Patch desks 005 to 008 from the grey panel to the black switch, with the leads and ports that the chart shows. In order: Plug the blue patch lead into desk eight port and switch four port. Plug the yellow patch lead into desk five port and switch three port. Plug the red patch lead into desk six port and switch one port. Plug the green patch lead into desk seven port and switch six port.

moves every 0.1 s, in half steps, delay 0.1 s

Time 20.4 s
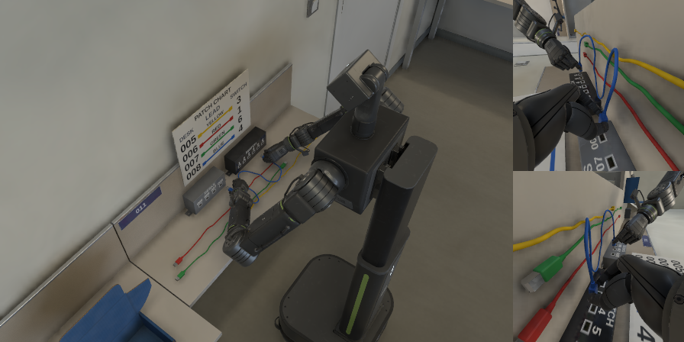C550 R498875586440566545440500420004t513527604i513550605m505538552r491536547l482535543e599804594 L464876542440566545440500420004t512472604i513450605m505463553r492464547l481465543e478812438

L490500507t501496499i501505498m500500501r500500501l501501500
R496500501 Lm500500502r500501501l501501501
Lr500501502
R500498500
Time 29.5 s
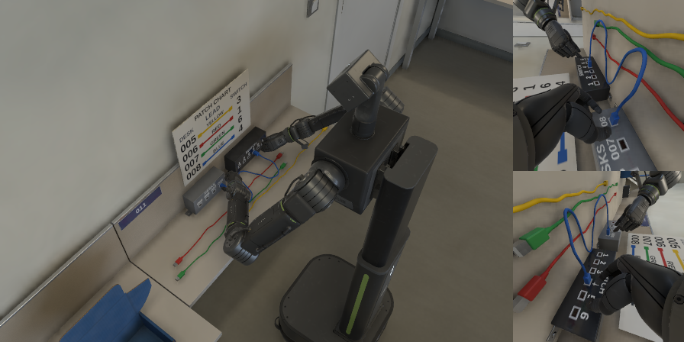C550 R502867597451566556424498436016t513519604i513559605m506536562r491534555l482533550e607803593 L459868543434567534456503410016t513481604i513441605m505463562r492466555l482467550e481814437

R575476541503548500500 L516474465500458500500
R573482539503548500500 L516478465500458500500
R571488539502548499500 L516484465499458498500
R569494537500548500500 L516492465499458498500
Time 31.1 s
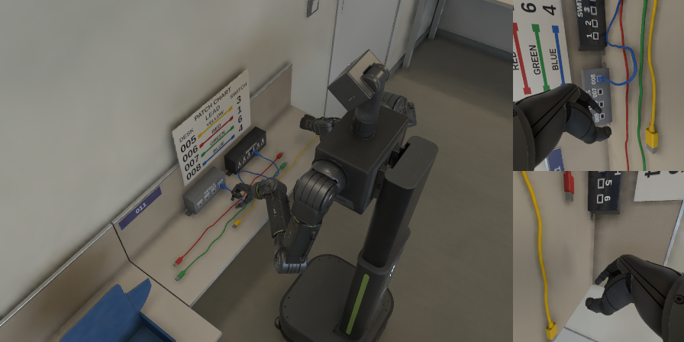C550 R550866625528567568408499539016t513519604i513559605m506536562r491534555l482533550e629810577 L469867518437569465550501413016t513481604i513441605m505463562r492466555l482467550e519832439

R575528541502540499500 L518528464497466500500e546508517
R565528536499534498500 L514526469499474498500
R550522525499526498500 L509520478500482500500
R532514516500516500500 L506514485500488500500e525502509
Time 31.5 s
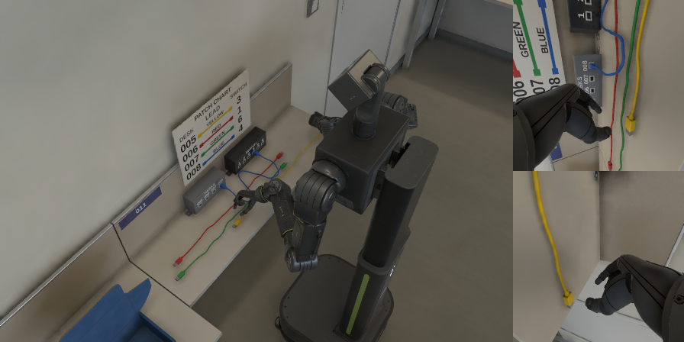C550 R561871632541567562417500556016t513519604i513559605m506536562r491534555l482533550e630810576 L471871513444569455563500422016t513481604i513441605m505463562r492466555l482467550e525833441

R519508508502510499500 L503508490500492500500e525502509
Le525502509
R506500501
hold
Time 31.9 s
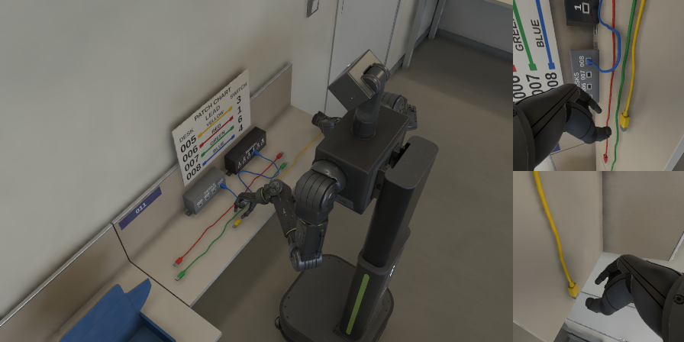C550 R564872633545567559420500561016t513519604i513559605m506536562r491534555l482533550e630811575 L472872512446569452566500425016t513481604i513441605m505463562r492466555l482467550e529834443

hold
R500498497
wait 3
R502506499 L499506496500496500500t500498500i500502500
R504516502 L497512492500488500500
R506530505500498500500 L493524490500480500500t501493499i501506499m500500498r500500499l500500499
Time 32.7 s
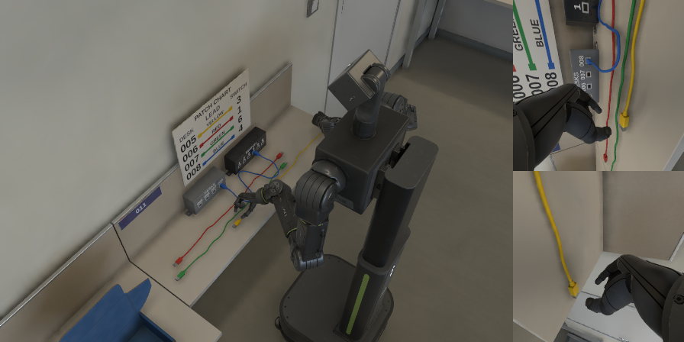C550 R565873633545567559420500561016t513519604i513559605m506536562r491534555l482533550e630811575 L472872512446569452567500425016t513480604i513441605m505463562r492466555l482467550e530834443

R508538507 L490534487501474502500t500501500i500501500m500501500r500501500l501500500e523502540
R506542505 L490542487501474502500t500496499i500504499e530500542
R504538502 L495542491500480500500t499501501i499499501m500500501r500500501l500500501e525500536
R503526500 L498534494t500497500i500502500
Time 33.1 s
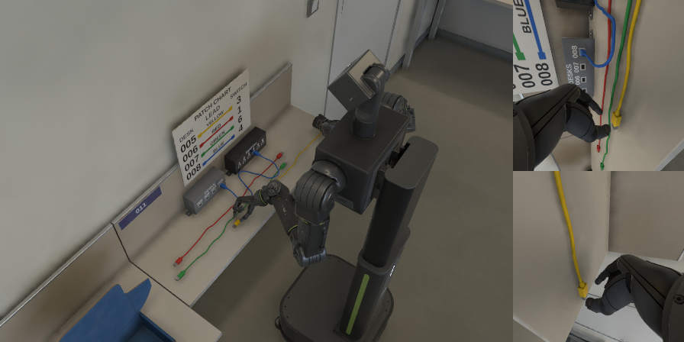C550 R566880635545567560420500560016t513519604i513559605m506536562r491534555l482533550e627814573 L470879510454569444577500436010t513477604i513445605m506464562r492467555l483467550e534834450

R500516497 L499524496t501492498i501507498m500500498r500500498l500499499
R500508497 L499514496500498500500t500501500i500499500m499500500r499500500l500499500
L500506497r500500501
Lm500500501r500500501l500500501
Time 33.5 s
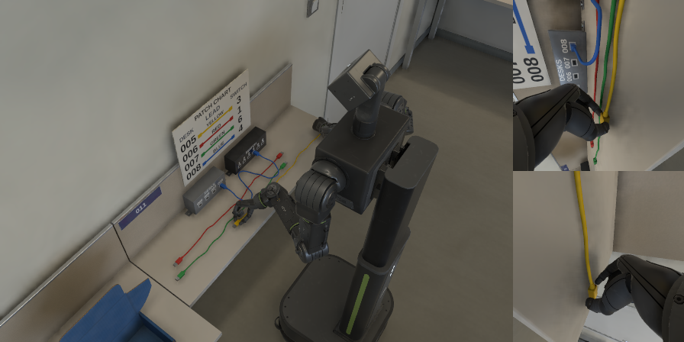C550 R566883635545567560420500560016t513519604i513559605m506536562r491534555l482533550e627815573 L470882509456569442579500439005t513473603i513448604m505464561r492466554l482467549e534834451

hold
hold
Ri500498499 L500500500
R500500500t500505500i500494499m500500499l501500499 L500502500t500497500i500502500
Rt500506499i500494499m500500497r500500497l501500498 Lt500495500i500504500
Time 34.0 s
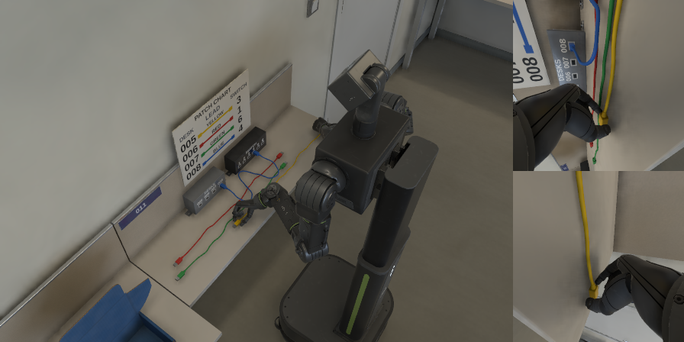C550 R566883635544567560420500560014t512520604i513557605m506536562r491534555l482533550e626815573 L470883510456569442579500439011t512477604i513444605m505464562r492466556l482467550e534834452

Rt501507499i501494499 Lt500495500i500504500
Rm500500497l500500498 Lt500496500i500505500
Rm500500497r500500498l500500498 Lt500496500i500505500
Rt500503499i500496499r500500498 Lt501496500i501506500
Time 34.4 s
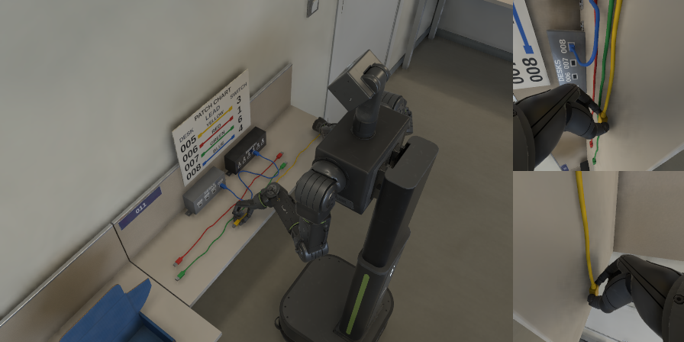C550 R566883635544567560420500560006t513526603i513553604m506536559r491534553l482533548e626815573 L470883510456569442579500439005t512473605i513447606m505464562r492466556l482467550e534834452

Rt500504499i500494499m500500497r500500498l501501498 Lt501498499i501504499
Rt501505499i501493499r500500498l501501498 Lt501493498i502509497m500500499r500500498l500500499
Rt501501500i501498500m500500498r500500498 Lt501488496i502514495m500500497l501500498
Rt501502500i501497499m500501498r500501498l500501498 Lt501487496i502514495r500500497
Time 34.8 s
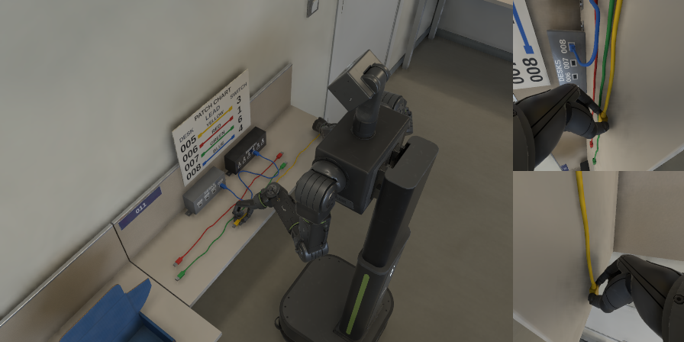C550 R566883635544567560420500560004t513527603i513551604m506536556r492534550l483534545e626815573 L470883510456569442579500439003t513472604i513448606m505464562r492466555l482467550e534834452

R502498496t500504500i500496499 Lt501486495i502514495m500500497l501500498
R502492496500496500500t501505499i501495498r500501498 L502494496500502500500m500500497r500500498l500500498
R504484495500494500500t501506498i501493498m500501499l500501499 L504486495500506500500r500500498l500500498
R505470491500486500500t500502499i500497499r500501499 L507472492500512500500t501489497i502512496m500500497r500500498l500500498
